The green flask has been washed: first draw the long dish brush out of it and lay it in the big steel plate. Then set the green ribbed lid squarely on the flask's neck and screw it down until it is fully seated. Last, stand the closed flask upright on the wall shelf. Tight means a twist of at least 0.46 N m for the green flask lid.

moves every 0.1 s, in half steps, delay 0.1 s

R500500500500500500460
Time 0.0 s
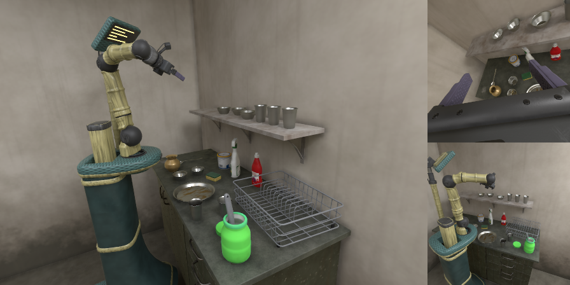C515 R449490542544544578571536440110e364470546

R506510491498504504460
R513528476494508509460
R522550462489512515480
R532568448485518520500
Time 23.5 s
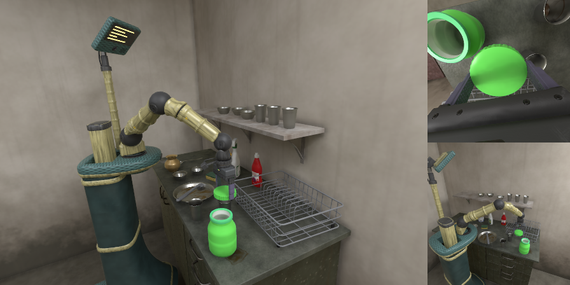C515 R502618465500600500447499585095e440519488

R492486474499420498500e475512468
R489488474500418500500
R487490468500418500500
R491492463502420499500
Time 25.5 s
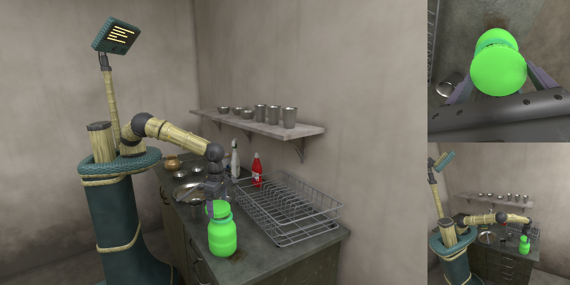C515 R495621440500600500451500413095e425538467

R506504501495500489500
R507508503492502486500
R507508500493500483500
R506508498490500483500
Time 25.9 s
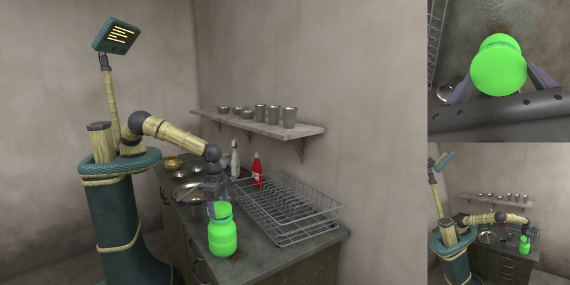C515 R496622440508600495451500413095e423536466

R505508497492500486500
R507506495497500492500
R507504495499500496500
R505504494499500498500
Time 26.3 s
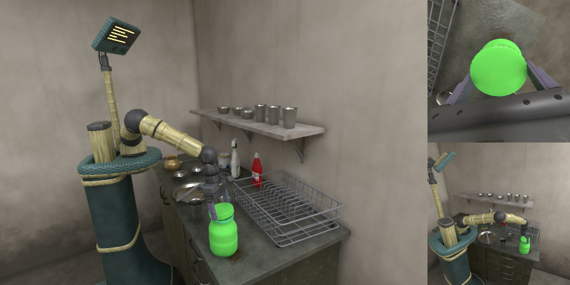C515 R498624439516598491451500413095e420534465

R504504495501500504500
R502504496504500509500
R503506498506500513500
R502506499508500514500
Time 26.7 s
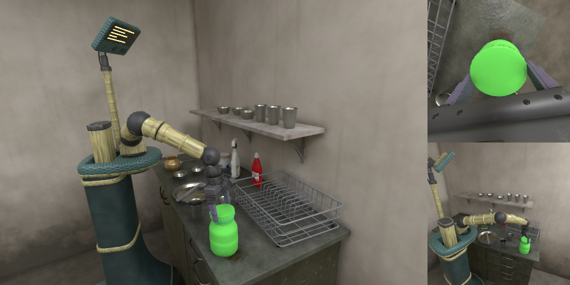C515 R498625438512599493451500413095e422536465

R502506499509500516500
R500506500510500517500
R498508501506500513500
R498508501
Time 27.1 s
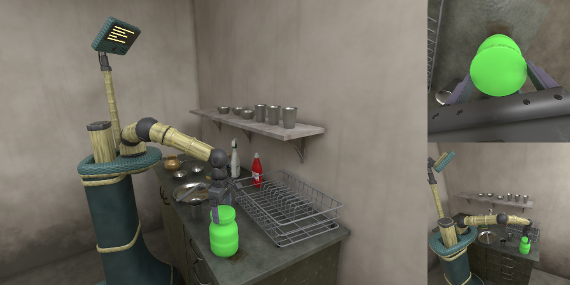C515 R499626438501600500451500413095e429543467

R498508501
R494508499
R498510501
R503512505
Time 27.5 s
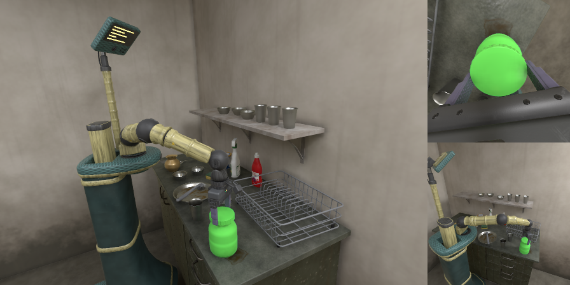C515 R498628438500600499451499413095e430545467

R503502500500500500500
R500500500501500502500
hold
hold
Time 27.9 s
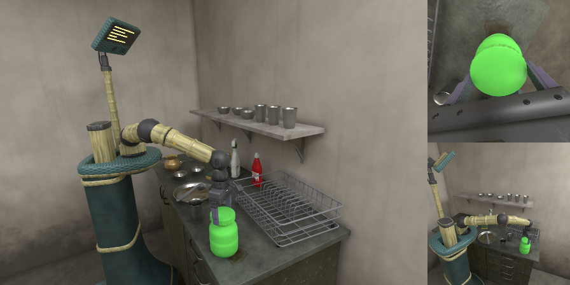C515 R499628438500600499451499413095e430544468

R498502501
hold
R498502501503502500500
R500508503503516500500
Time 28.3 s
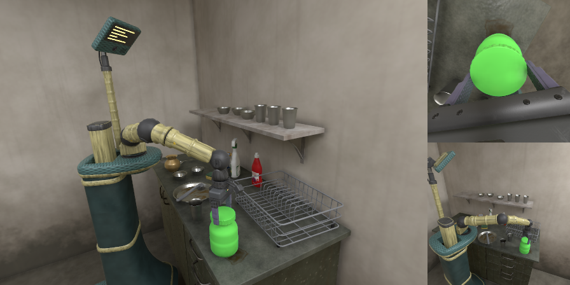C515 R499628438500600499451499413095e430544468

R498514501503532500500
R498518501503548500500
R499524498503562500500
R499530498503570500500
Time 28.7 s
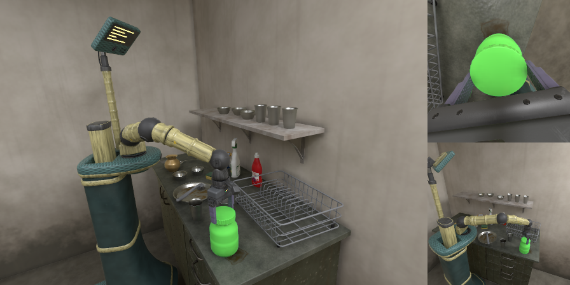C515 R499628439500600499430499429095e431544469

R499536498503574500500
R499542498503576500500
R499546498503576500500
R500548500504576499500
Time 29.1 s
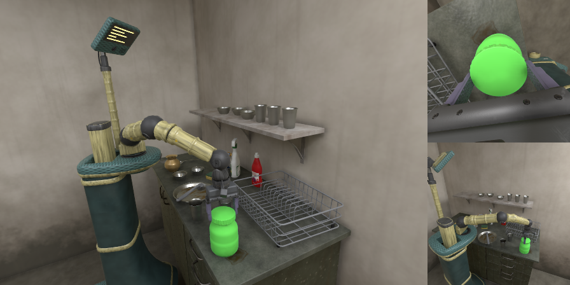C515 R499628439500600498403500477095e434542471

R500550500504578499500
R500550500504578499500
R500550500504578499500
R499550498504576499500
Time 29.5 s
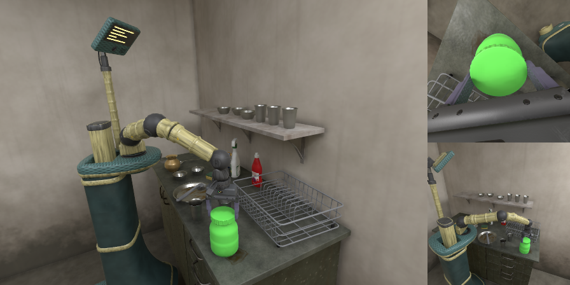C515 R499628438499600498406500533095e436541473

R500550500503576498500
R501550502503578498500
R501548502503578498500
R504548502502576499500
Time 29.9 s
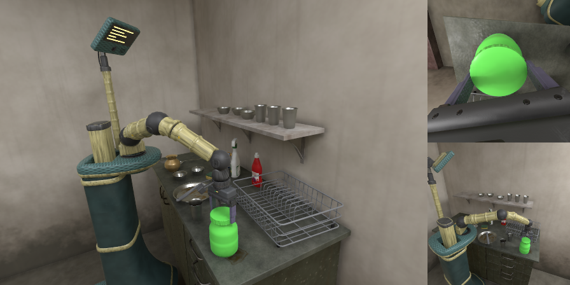C515 R499628438499600499444500583095e439539476

R504548502502578499500
R501548502502578499500
R501546502502576499500
R501546502502576499500
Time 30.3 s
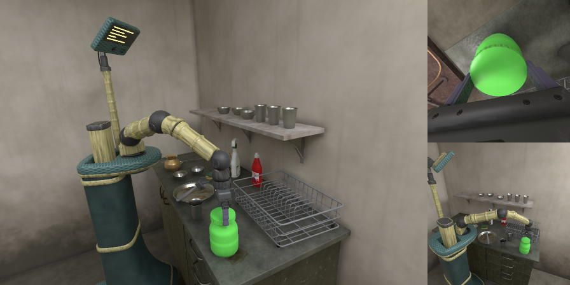C515 R499628438499600499490501600095e441538478

R501546502502578499500
R501546502502578499500
R501546502502576499500
R502546503502576499500
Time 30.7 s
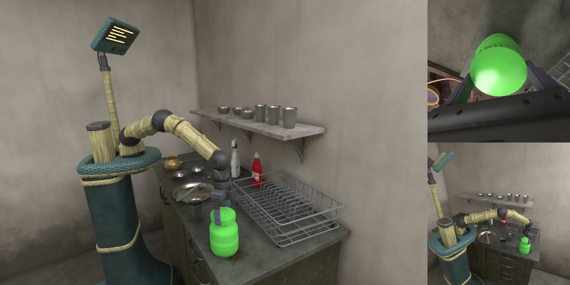C515 R499628438499600500545501589095e443538481

R501546502500578500500
R500546500500578500500
R500544500500578500500
R500546500500578500500
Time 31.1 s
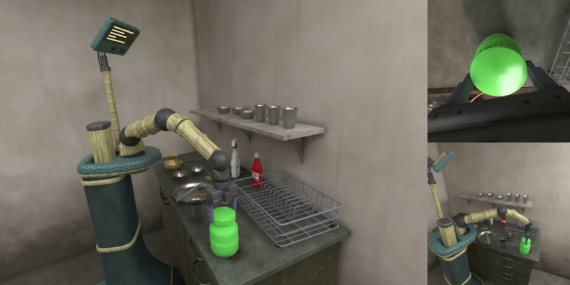C515 R499628438500600500586500550095e446537483

R498546501500578500500
R498546501500576500500
R498546501500576500500
R498546501501578502500
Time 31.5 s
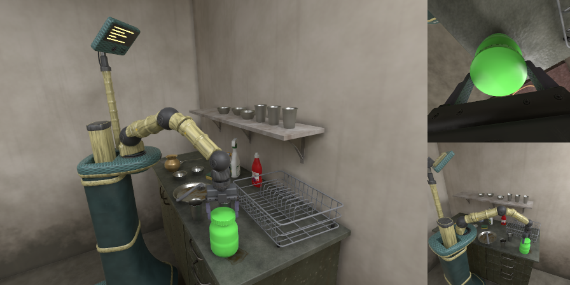C515 R499628438500600500600500496095e448536486

R498546501501578502500
R498546501501578502500
R498548501501578502500
R498548501501578502500
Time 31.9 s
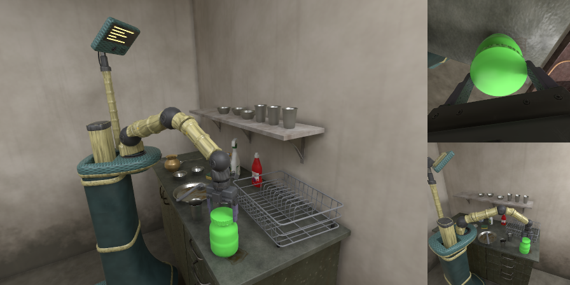C515 R499628438500600500582499443095e451537489

R500548503501578502500
R498548501501578502500
R496550501501578502500
R496550501501578502500
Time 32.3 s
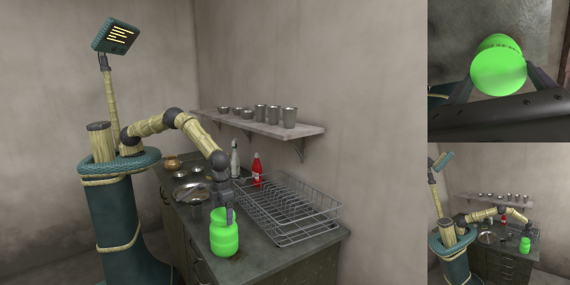C515 R499628438501600499538499407095e453537492

R497552502501576502500
R497552502501572502500
R497552502501564502500
R498552501502552503500
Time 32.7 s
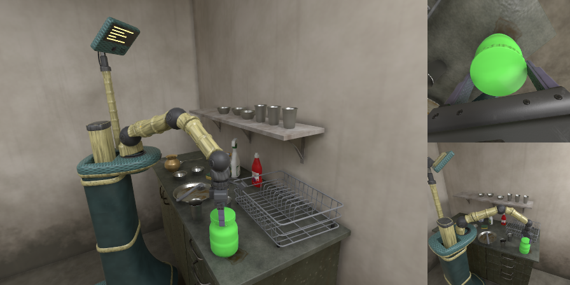C515 R499628438501600499485499401095e455538494

R500552503501540502500
R500554503501534502500
R500554503503534500500
R498554501504536502500
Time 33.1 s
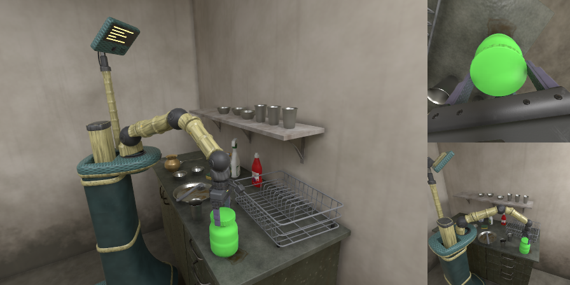C515 R499628438501600499457499410095e457539496

R498554501503534500500
R497554502503534500500
R498554504504532502500
R498554504504520502500
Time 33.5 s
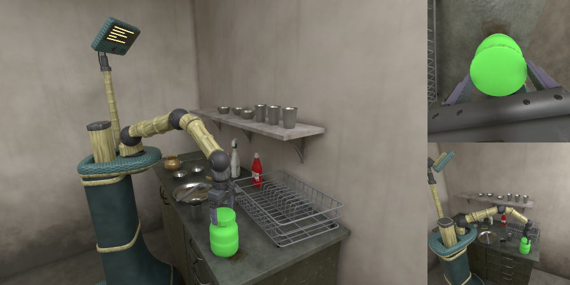C515 R499628438501600499437499422095e458540497

hold
hold
R500558503
R498562501503506500500
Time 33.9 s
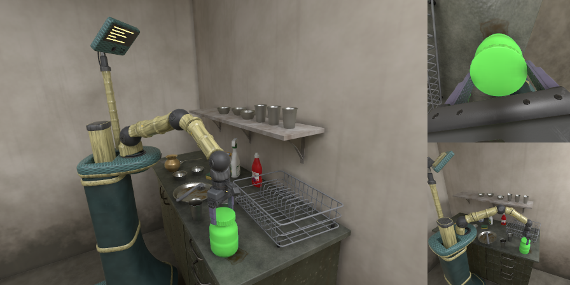C515 R499628438501600499434499425095e458540497

R498564501503510500500
R500564503504516502500
R498564504504520502500
R498564504503520500500
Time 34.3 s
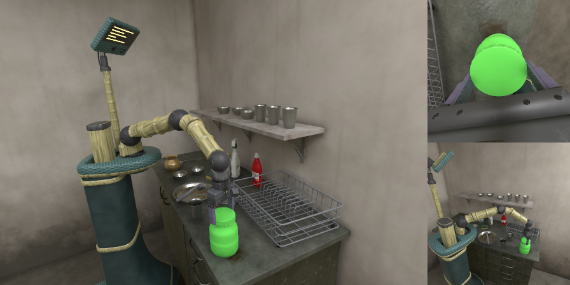C515 R499628438501600499429499429095e458541497

R499564506504520502500
R498564504504518502500
R498564504503512500500
hold
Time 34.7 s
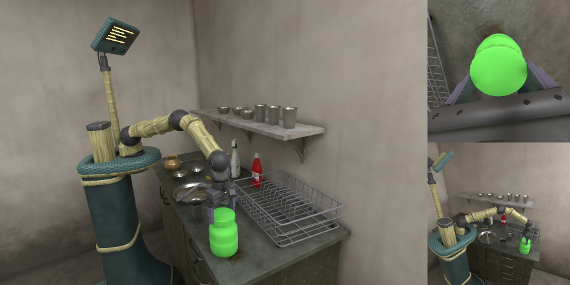C515 R498628438501600499422499438095e458541497

hold
hold
R500566507504504502500
R500566507504508502500e512534504
R508506494501500502500e497500500
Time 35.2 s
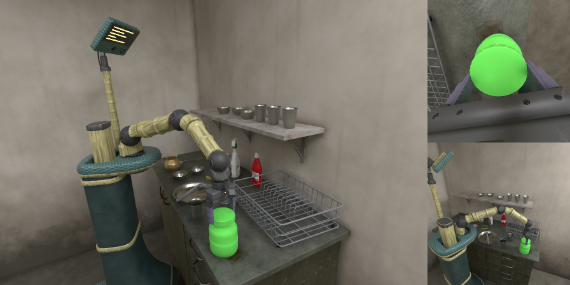C515 R498628438501600498421499439095e458541498

R508506494e495498496
hold
R492506503
hold
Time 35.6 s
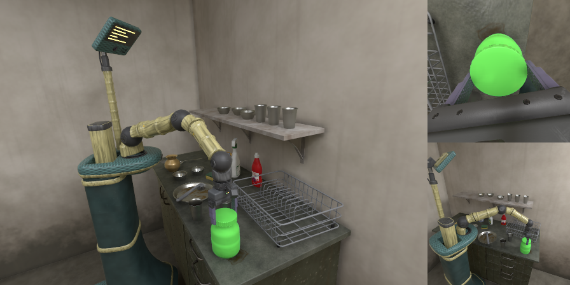C515 R500628437500600499421499438095e459541498

hold
hold
hold
R497506495500476500500
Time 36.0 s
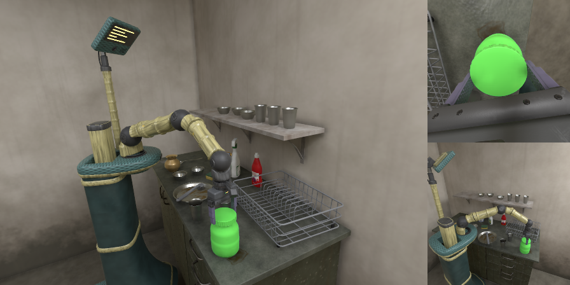C515 R500628438500600499421499438095e459540498

R497506495500450500500
R496506498501432502500
R494506499501426502500
R500506503500438500500
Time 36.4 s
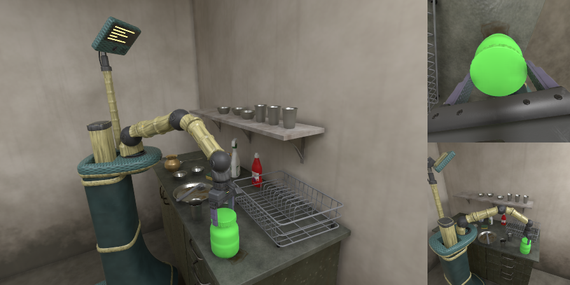C515 R499628436501600499444499417095e457540496

R502508503498454501500
R504514502500474503500
R501524502
R500532500
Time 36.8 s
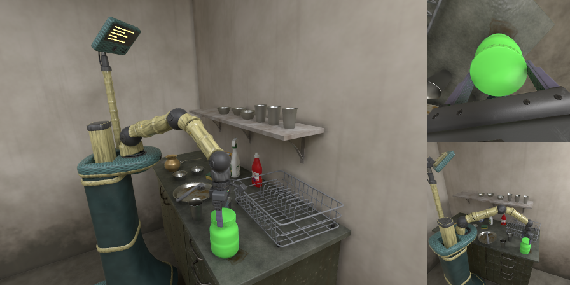C515 R499628437501600499475499403095e456539495

R500538500
R500540500
hold
R498540501
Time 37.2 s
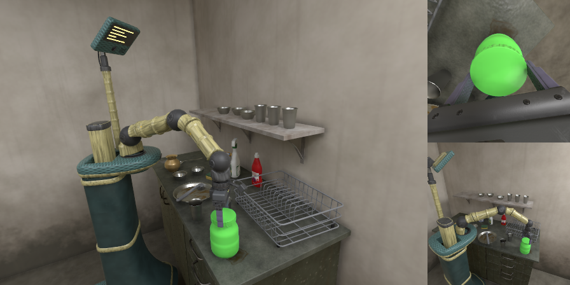C515 R499628437501600499475499403095e456540494

hold
hold
R500546500
R500550500
R500554500
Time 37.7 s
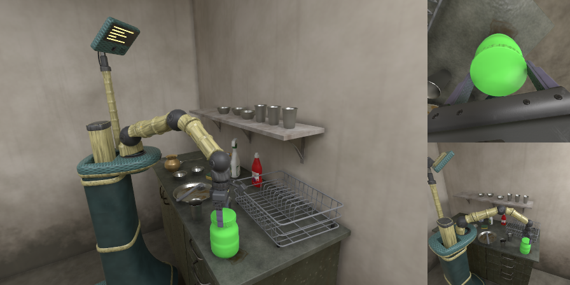C515 R499628437501600499475499403095e456540494

R500558500
R500558500500508503500
R500558500501514502500
R498558501500518503500
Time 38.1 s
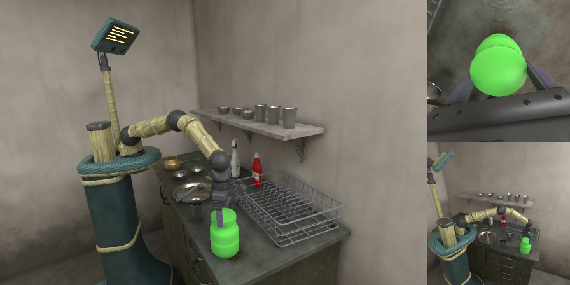C515 R499628437501600499473499404095e456541494

R498558501500518503500
R498558501501516502500
hold
R500558503501508502500
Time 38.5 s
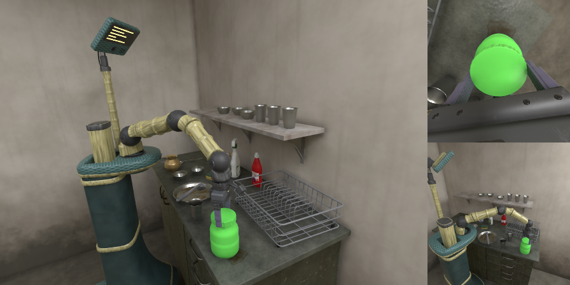C515 R499628437501600499464499407095e456541495

R500558503501510502500
R500558503501510502500
R500558503501508502500
R500558503501508502500
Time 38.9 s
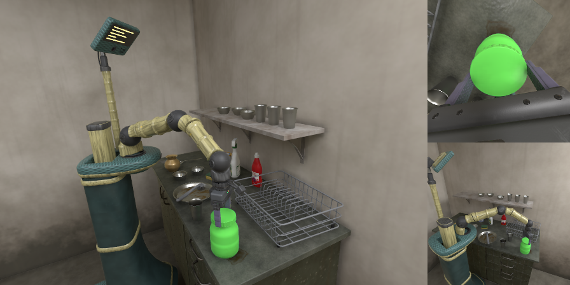C515 R499628437501600499460499408095e457541495

R500558503501510502500
R500558503501510502500
R500558503501508502500
R500558503501508502500
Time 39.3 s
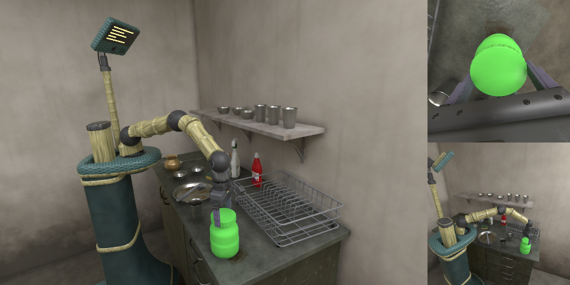C515 R499628437501600499457499410095e457541495

R500558503501510502500
R500558503501512502500
R500558503501512502500
hold
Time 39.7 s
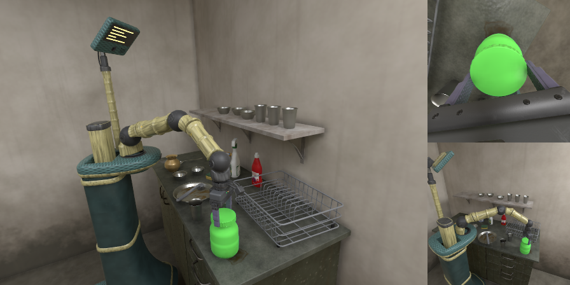C515 R499628437501600499452499412095e457541495

hold
R500560503501508502500
R500560503501512502500
R501562502501514502500
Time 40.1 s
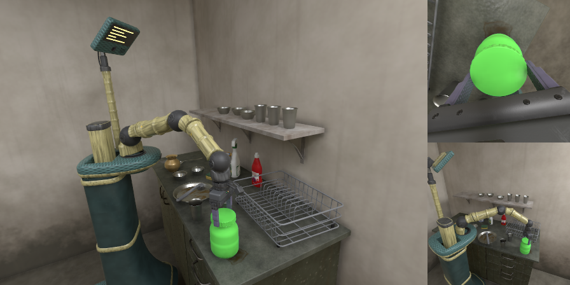C515 R499628437501600499448499414095e457541495

R501562502501514502500
R500564503501514502500
R500564503501514502500
R500564503501514502500
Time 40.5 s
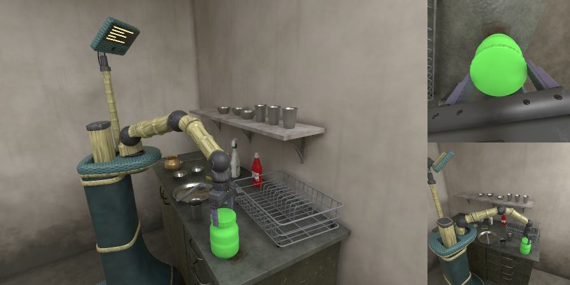C515 R499628437501600498442499419095e457542496

R500566503501514502500
R501566502501514502500
R508506494501500502500
hold
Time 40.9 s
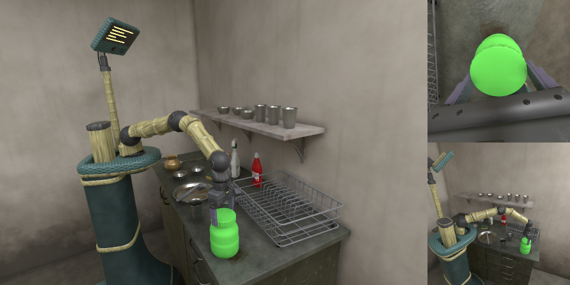C515 R499628437501600499437499422095e458542496

hold
hold
hold
hold
